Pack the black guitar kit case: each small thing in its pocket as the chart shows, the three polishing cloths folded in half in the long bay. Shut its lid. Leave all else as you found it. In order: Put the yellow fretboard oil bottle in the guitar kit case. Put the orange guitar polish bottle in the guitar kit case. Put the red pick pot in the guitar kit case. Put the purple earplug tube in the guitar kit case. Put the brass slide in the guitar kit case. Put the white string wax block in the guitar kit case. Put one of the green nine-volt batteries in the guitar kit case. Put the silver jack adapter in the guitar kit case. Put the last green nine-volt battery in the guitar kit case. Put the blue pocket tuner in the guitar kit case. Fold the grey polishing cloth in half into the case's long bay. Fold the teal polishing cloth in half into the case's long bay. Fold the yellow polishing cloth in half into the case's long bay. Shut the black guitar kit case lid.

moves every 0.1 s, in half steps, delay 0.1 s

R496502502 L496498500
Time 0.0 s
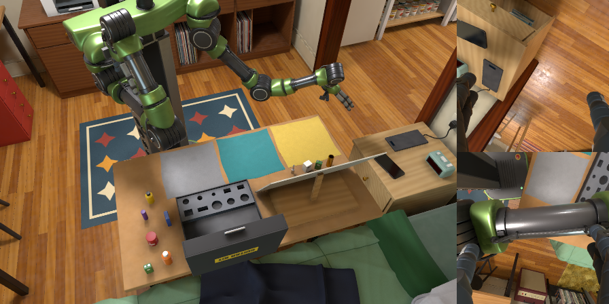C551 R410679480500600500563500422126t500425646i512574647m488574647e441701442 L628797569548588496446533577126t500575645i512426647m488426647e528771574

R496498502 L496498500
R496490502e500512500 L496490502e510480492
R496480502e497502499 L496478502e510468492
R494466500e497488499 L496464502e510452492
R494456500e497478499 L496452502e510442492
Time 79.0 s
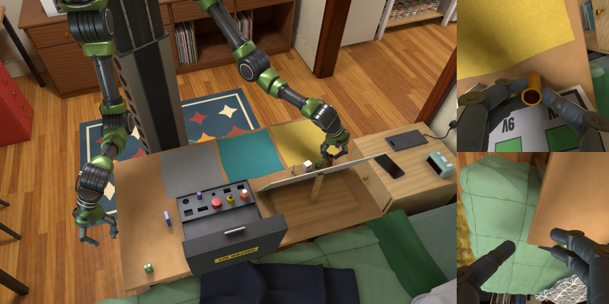C551 R386765377517595474583500556041t500470646i512529647m488529647e383736487 L598781474500600500599500484014t500517645i512486646m488485646e516711538

L492416512
L475410508t500493498i500506498m500506498
L452416500500502500500
L424440488500504500500
L401470481500506500500
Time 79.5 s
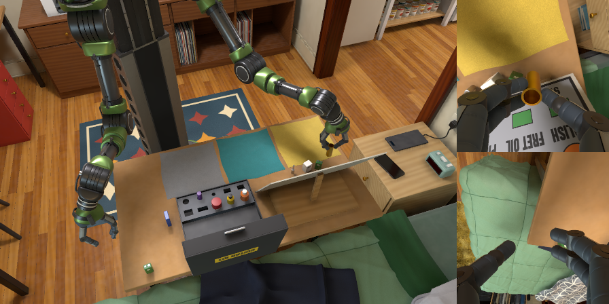C551 R386764377517595474583500556041t500470646i512529647m488529647e383736487 L592764474501600499599499483014t500517645i512486646m488485646e511716540

L391490478500506500500
L386498476501508502500
L388498475501508502500
L388498475
L386498476500506500500
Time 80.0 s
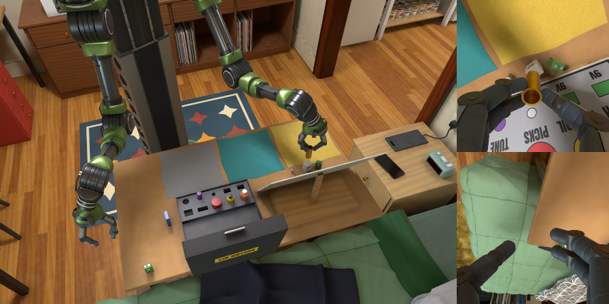C551 R386765377517595474583500556041t500470646i512529647m488529647e383736487 L568762468500600500598499478014t500517645i512486646m488485646e498724542

L384500477500506500500
L384500477500508500500
L388500475501508502500
L389498477501508502500
L389500477501506502500
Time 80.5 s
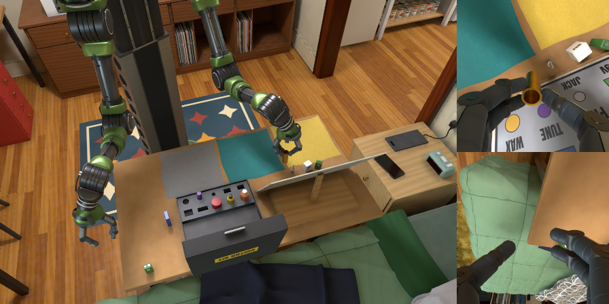C551 R386765377517595474583500556041t500470646i512529647m488529647e383736487 L543762462501600500596499473014t500517645i512486646m488485646e487729544

L386498476498506501500
L385498474498506501500
L387500473500508500500
L388500471500508500500
L390502465501508502500
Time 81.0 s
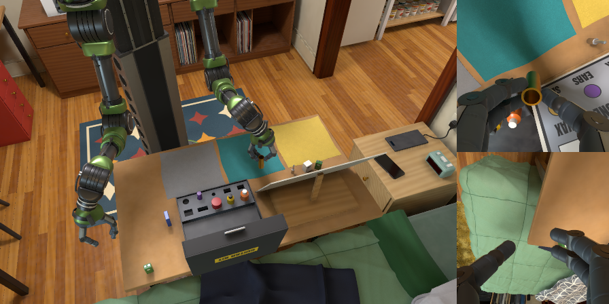C551 R386765377517595474583500556041t500470646i512529647m488529647e383736487 L519762456501600500595499468014t500517645i512486646m488485646e477730544

L391502463501510502500
L394502459501510502500
L394502459498510501500
L394500458498508501500
L394502458500508500500
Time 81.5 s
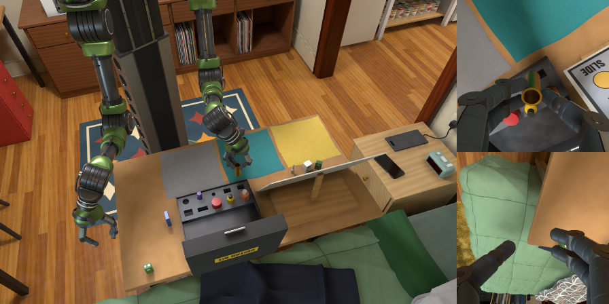C551 R386765377517595474583500556041t500470646i512529647m488529647e383736487 L498762448500600500593499462014t500517645i512486646m488485646e472729541

L391502456500510500500
L392502458500510500500
L394502458498510501500
L396502459498508501500
L394502459499510503500
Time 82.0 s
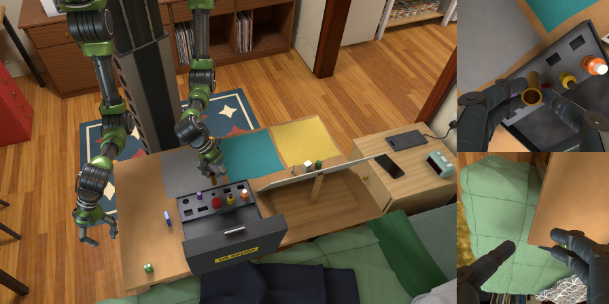C551 R386765377517595474583500556041t500470646i512529647m488529647e383736487 L472763437501600500590499455014t500517645i512486646m488485646e462724532

L394502459501510502500
L394504459500510500500
L401512461498510501500
L425532471
L453550485
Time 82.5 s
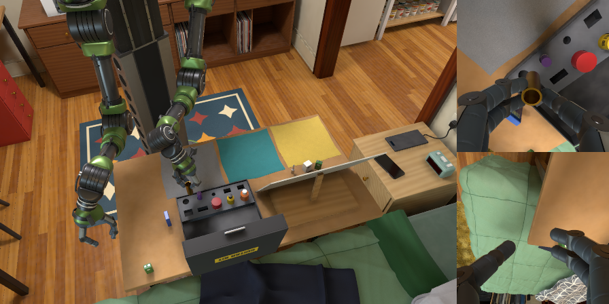C551 R386765377517595474583500556041t500470646i512529647m488529647e383736487 L451765428500600500586500449014t500517645i512486646m488485646e452717524

L479554496
L493544503
L500526504
L500512504500500500500
hold
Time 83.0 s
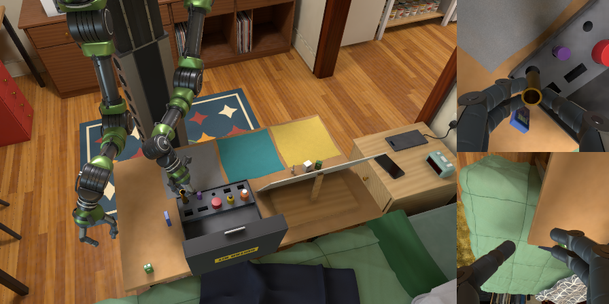C551 R386765377517595474583500556041t500470646i512529647m488529647e383736487 L448774427500600500586500449014t500517645i512486646m488485646e451716523

hold
hold
L502502506
L502504506
L502508506
L502512506501500502500
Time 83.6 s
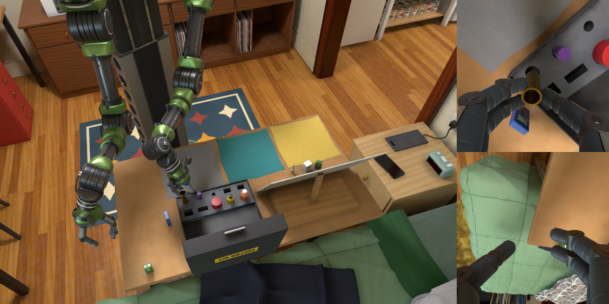C551 R386765377517595474583500556041t500470646i512529647m488529647e383736487 L448774427500600500586500449014t500517645i512486646m488485646e451716523

L502512506
L502512506
L502508506
L502506506
hold
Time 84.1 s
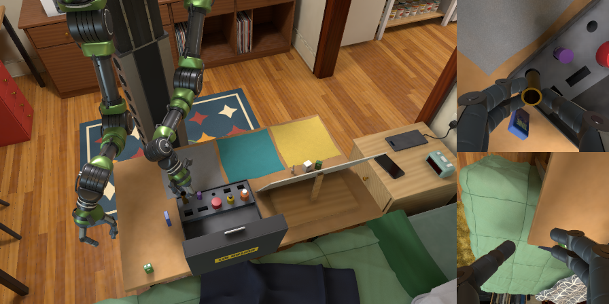C551 R386765377517595474583500556041t500470646i512529647m488529647e383736487 L448777427499600500586501449014t500517645i512486646m488485646e452716523

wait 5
L500498506
hold
hold
hold
L502502504501500502500
L502504504
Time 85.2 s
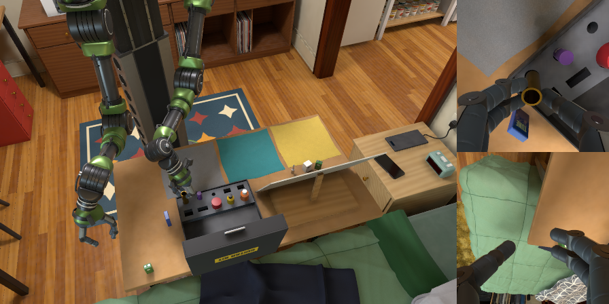C551 R386765377517595474583500556041t500470646i512529647m488529647e383736487 L448777427499600500586501449014t500517645i512486646m488485646e452716523

L502506504
L500510504
L500512504
L500512504
L500512504
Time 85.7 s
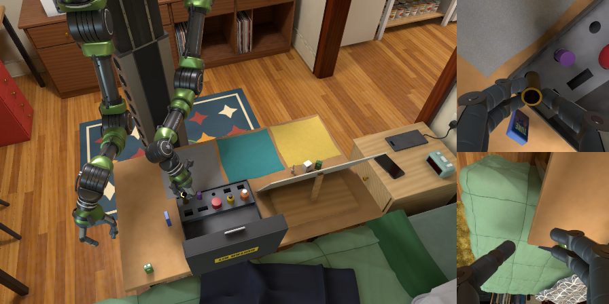C551 R386765377517595474583500556041t500470646i512529647m488529647e383736487 L449779427498600501586502449014t500517645i512486646m488485646e452716522

L500512506
L500512506
L500510506
L500508504
hold
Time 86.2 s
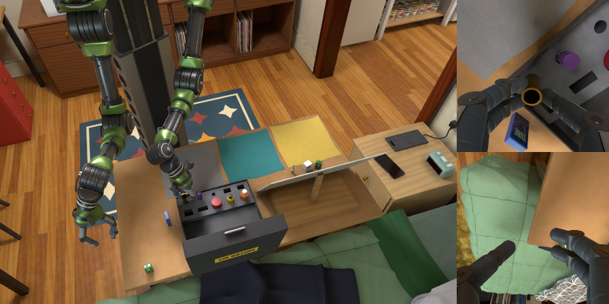C551 R386765377517595474583500556041t500470646i512529647m488529647e383736487 L449782427498600501586502449014t500517645i512486646m488485646e452715522

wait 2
Lt500495498i500504498m500504498
Lt500498500i500502500m500501500
Lt500501500i500499500m500499500
Lt500502500i500498500m500498500
Lt500503500i500497500m500497500
Lt500504500i500496500m500496500
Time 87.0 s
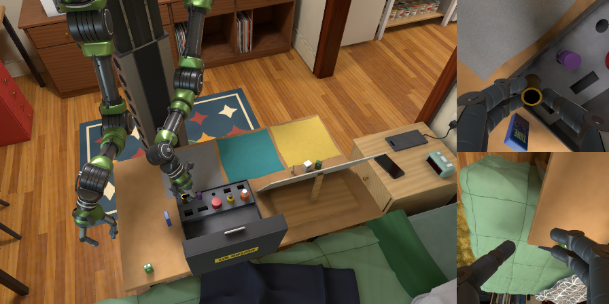C551 R386765377517595474583500556041t500470646i512529647m488529647e383736487 L448782427498600501586502449018t500519645i512484646m488484646e452715522

Lt500506500i500493500m500493500
hold
Li500495500
hold
hold
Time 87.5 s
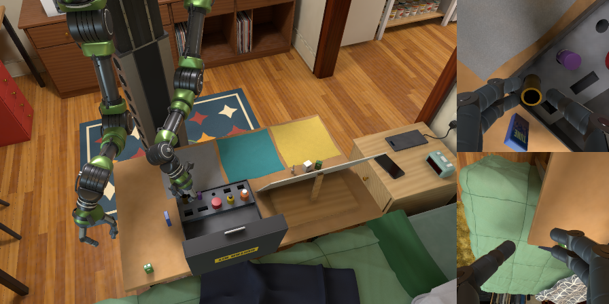C551 R386765377517595474583500556041t500470646i512529647m488529647e383736487 L448782427498600501586502449031t500525645i512477646m488477646e452715522

hold
L500482504
L502462506t500501500i500499500m500499500
L507436506
L516424513i500499500
L543432525498490501500m500499500
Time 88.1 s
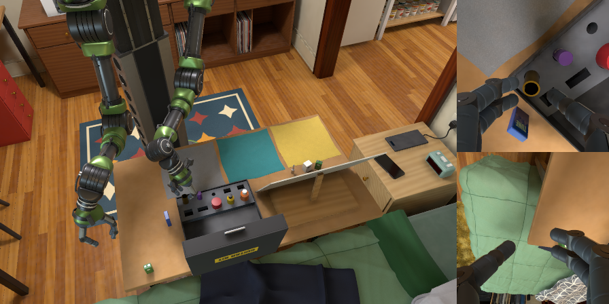C551 R386765377517595474583500556041t500470646i512529647m488529647e383736487 L450773428498600501586502449033t500526645i512475647m488476646e452717523

L573450539496482502500t500501500i500499500m500499500
L596472549494474500500
L604486552494474500500
L605494554494474500500
L604496552494474500500m500499500
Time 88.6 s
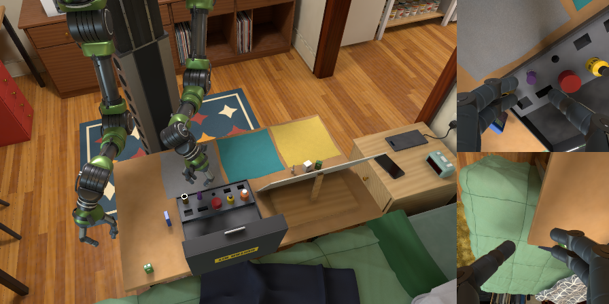C551 R386765377517595474583500556041t500470646i512529647m488529647e383736487 L468766436498600496593501464035t500527645i512474647m488475646e461724532

L604498552494474500500
L604498552494474500500t500501500i500499500
L607496553494474500500
L607496553494472500500
L607496553494472500500
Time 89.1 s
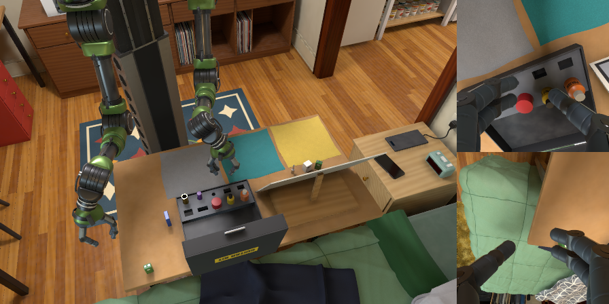C551 R386765377518595474583500556041t500470646i512529647m488529647e383736487 L491765447498600490599500483036t500527645i512474647m488474647e469730541

L605498554494474500500t500501500i500499500m500499500
L606496551493474499500
L606498547493474499500
L608498542493472499500m500499500
L610502536493470499500
